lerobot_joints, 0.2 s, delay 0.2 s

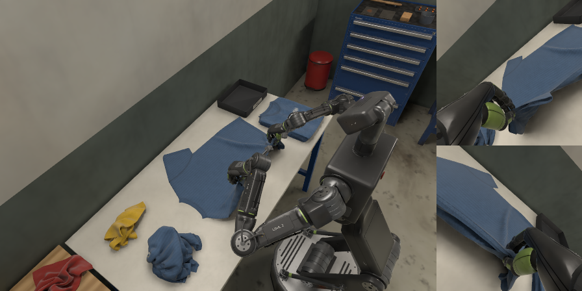R joints 57 52 -70 124 36 -80 66, 451 -174 112, 0 0 -100, 100 6 0, 1, tips 16 41 123, 21 57 125, 4 57 124, -12 52 122, -28 55 109. L joints 54 52 -41 135 52 -103 60, 414 206 233, 0 0 -100, -100 0 0, 0, tips 15 -42 123, 21 -55 125, 4 -54 125, -12 -51 122, -28 -53 110. Torso joints 437. Base. Camera -39 863 1294, 45 -52 -73, -80 -60 -6
{"right_j1.pos": 56.8, "right_j2.pos": 52.0, "right_j3.pos": -69.6, "right_j4.pos": 124.3, "right_j5.pos": 36.4, "right_j6.pos": -79.7, "right_j7.pos": 65.7, "right_grip.pos": 1, "right_thumb_x.pos": 15.8, "right_thumb_y.pos": 41.1, "right_thumb_z.pos": 123.1, "right_index_x.pos": 21.2, "right_index_y.pos": 57.2, "right_index_z.pos": 125.4, "right_middle_x.pos": 3.7, "right_middle_y.pos": 57.2, "right_middle_z.pos": 124.3, "right_ring_x.pos": -12.4, "right_ring_y.pos": 52.4, "right_ring_z.pos": 122.0, "right_little_x.pos": -27.8, "right_little_y.pos": 54.9, "right_little_z.pos": 109.4, "left_j1.pos": 54.4, "left_j2.pos": 52.1, "left_j3.pos": -40.5, "left_j4.pos": 135.1, "left_j5.pos": 51.9, "left_j6.pos": -103.4, "left_j7.pos": 59.9, "left_grip.pos": 0, "left_thumb_x.pos": 15.1, "left_thumb_y.pos": -42.1, "left_thumb_z.pos": 122.7, "left_index_x.pos": 20.6, "left_index_y.pos": -55.5, "left_index_z.pos": 125.1, "left_middle_x.pos": 4.0, "left_middle_y.pos": -54.4, "left_middle_z.pos": 124.6, "left_ring_x.pos": -12.3, "left_ring_y.pos": -50.5, "left_ring_z.pos": 121.7, "left_little_x.pos": -27.7, "left_little_y.pos": -52.6, "left_little_z.pos": 109.5, "t1.pos": 436.9, "forward.pos": 0.0, "left.pos": 0.0, "turn_left.pos": 0.0}

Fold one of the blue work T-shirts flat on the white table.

{"right_j1.pos": 56.8, "right_j2.pos": 52.3, "right_j3.pos": -69.5, "right_j4.pos": 125.0, "right_j5.pos": 36.3, "right_j6.pos": -79.9, "right_j7.pos": 66.0, "right_grip.pos": 0, "right_thumb_x.pos": 16.2, "right_thumb_y.pos": 47.2, "right_thumb_z.pos": 121.0, "right_index_x.pos": 20.6, "right_index_y.pos": 52.5, "right_index_z.pos": 123.0, "right_middle_x.pos": 3.9, "right_middle_y.pos": 56.3, "right_middle_z.pos": 124.0, "right_ring_x.pos": -12.4, "right_ring_y.pos": 52.3, "right_ring_z.pos": 122.0, "right_little_x.pos": -27.7, "right_little_y.pos": 54.8, "right_little_z.pos": 109.4, "left_j1.pos": 54.4, "left_j2.pos": 52.3, "left_j3.pos": -40.3, "left_j4.pos": 135.7, "left_j5.pos": 52.1, "left_j6.pos": -103.7, "left_j7.pos": 60.2, "left_grip.pos": 0, "left_thumb_x.pos": 16.2, "left_thumb_y.pos": -47.7, "left_thumb_z.pos": 120.8, "left_index_x.pos": 20.2, "left_index_y.pos": -50.2, "left_index_z.pos": 123.3, "left_middle_x.pos": 4.1, "left_middle_y.pos": -52.9, "left_middle_z.pos": 123.9, "left_ring_x.pos": -12.3, "left_ring_y.pos": -51.2, "left_ring_z.pos": 121.7, "left_little_x.pos": -27.5, "left_little_y.pos": -53.3, "left_little_z.pos": 109.5, "t1.pos": 436.9, "forward.pos": 1.0, "left.pos": 0.0, "turn_left.pos": 0.0}
